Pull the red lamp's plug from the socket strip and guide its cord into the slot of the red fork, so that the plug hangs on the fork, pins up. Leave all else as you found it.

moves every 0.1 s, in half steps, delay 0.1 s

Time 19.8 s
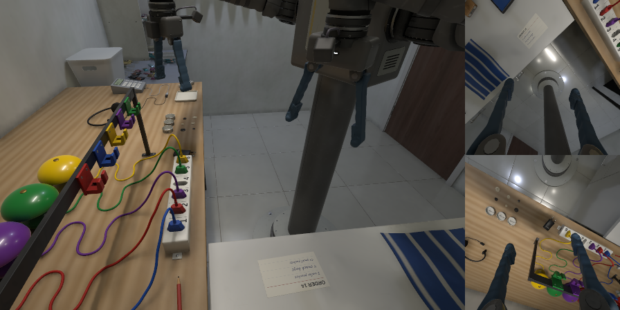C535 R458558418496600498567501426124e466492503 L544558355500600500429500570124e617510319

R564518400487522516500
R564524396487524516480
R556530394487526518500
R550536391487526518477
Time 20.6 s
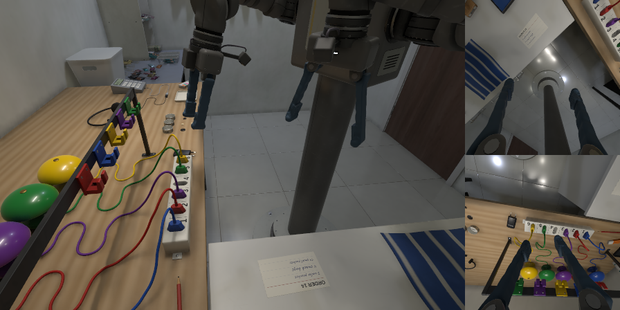C535 R477570379473596488541500409050e477492467 L544558355500600500429500570124e617510319

R517566395487524518500
R510570395487524518500
R504574399487522518500
R500576402485520517500
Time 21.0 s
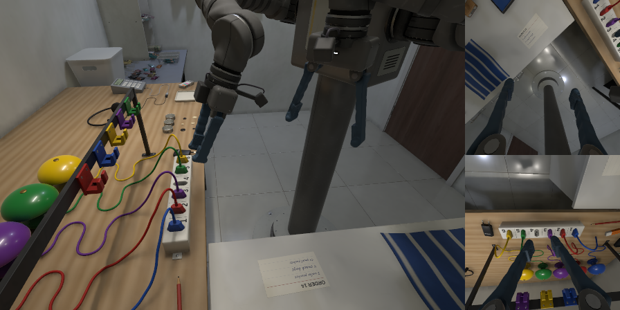C535 R479583360461591487527498404038e489502448 L544558355500600500429500570124e617510319

R497570413487518516500
R494560428489516512500
R494542450493510510500
R495526470495506506500
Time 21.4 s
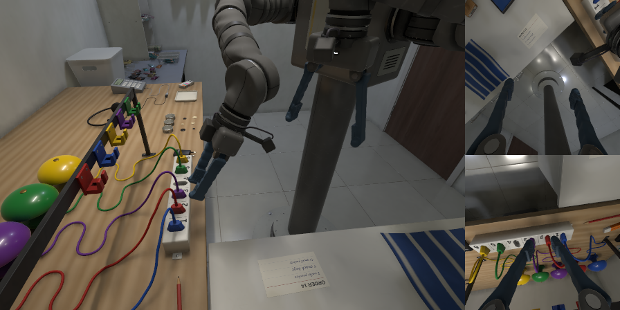C535 R478594347453587487517494402038e503514436 L544558355500600500429500570124e617510319

R494514486
hold
hold
hold
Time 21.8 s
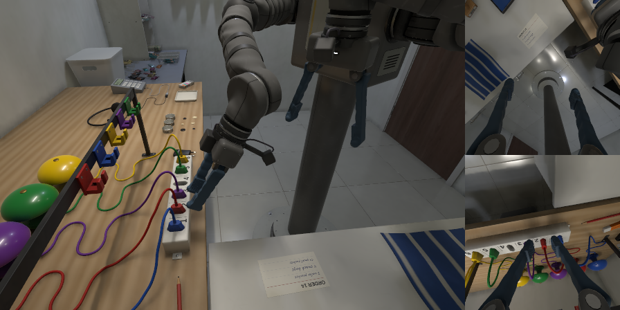C535 R478596345452586486516493402038e505516434 L544558355500600500429500570124e617510319

R498500499
R488506496
R476514495
R464520491
R460522491
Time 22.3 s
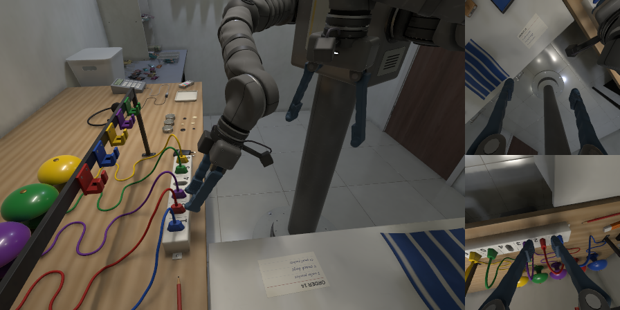C535 R475597344452586486516493402038e506519434 L544558355500600500429500570124e617510319

R463520493
R469514495499500502500
R479508496
R488504496
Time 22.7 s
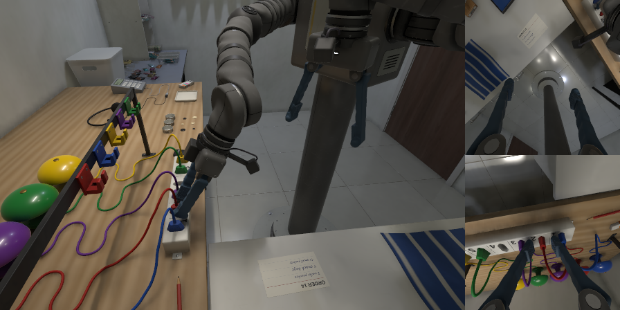C535 R469600343452586486516493402038e508524433 L544558355500600500429500570124e617510319

R495502497
hold
hold
R498500499500500500462
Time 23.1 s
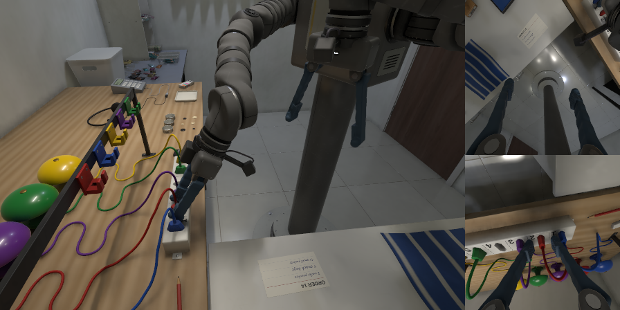C535 R468601343451586486516493402038e508524432 L544558355500600500429500570124e617510319

hold
R500500500
hold
hold
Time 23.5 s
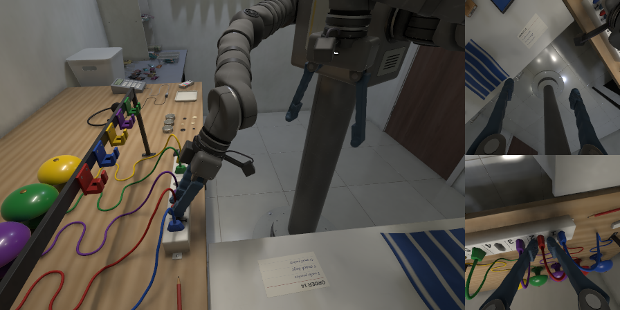C535 R467601343451586486516493402012e509524432 L544558355500600500429500570124e617510319

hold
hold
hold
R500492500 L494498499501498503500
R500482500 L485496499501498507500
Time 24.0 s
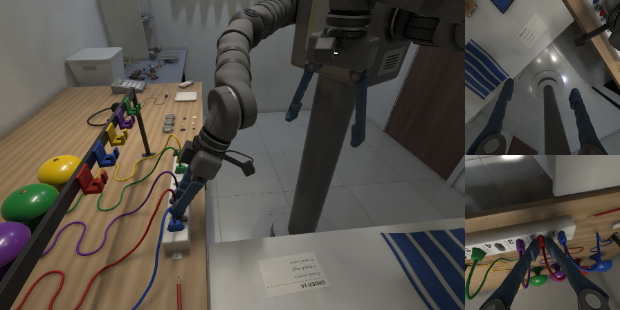C535 R467601343451586485516492402012e508524433 L543558355500600500429500570124e617511319

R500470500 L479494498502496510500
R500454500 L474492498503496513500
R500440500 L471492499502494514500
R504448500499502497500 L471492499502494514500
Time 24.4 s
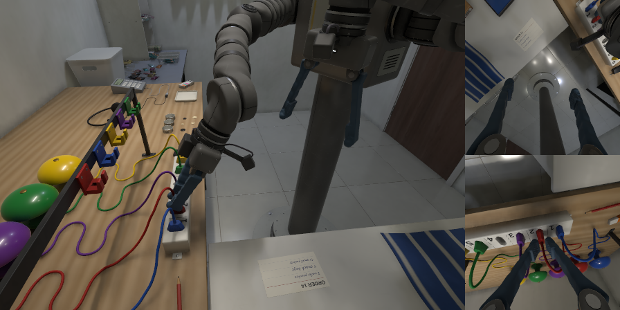C535 R467594342451586485516492402013e506520433 L539557355492600501427494568124e617512318

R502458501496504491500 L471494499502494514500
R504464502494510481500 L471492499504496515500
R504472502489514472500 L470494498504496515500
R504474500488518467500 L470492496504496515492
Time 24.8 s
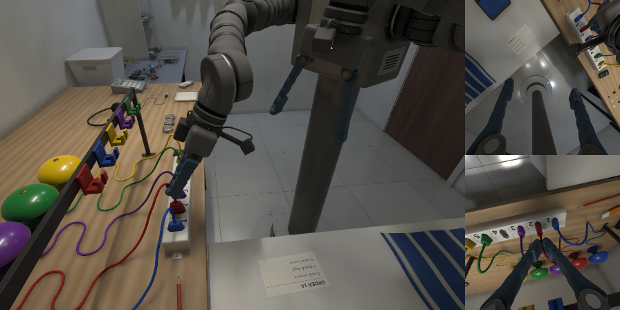C535 R468587343459590484510487401002e504516435 L533556354484599503426486566124e617513318

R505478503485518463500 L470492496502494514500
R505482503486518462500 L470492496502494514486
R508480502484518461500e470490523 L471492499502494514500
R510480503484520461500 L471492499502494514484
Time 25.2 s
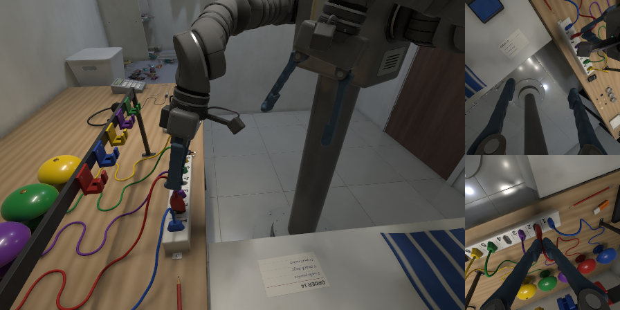C535 R469583343478595479494478403002e499515438 L528554354475597503425478563110e617515318

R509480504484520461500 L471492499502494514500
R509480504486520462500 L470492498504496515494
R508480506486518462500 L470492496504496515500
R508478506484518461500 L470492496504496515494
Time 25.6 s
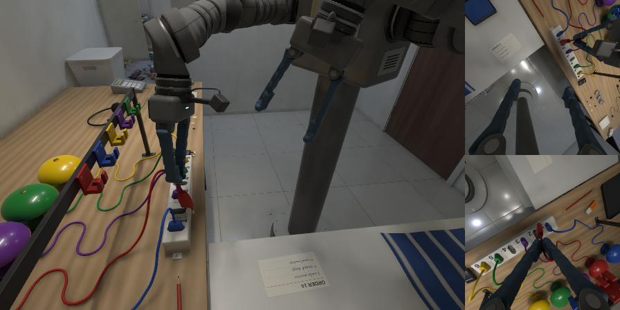C535 R471580344498596471476472407002e493514443 L523553354466594504426470560097e618517318

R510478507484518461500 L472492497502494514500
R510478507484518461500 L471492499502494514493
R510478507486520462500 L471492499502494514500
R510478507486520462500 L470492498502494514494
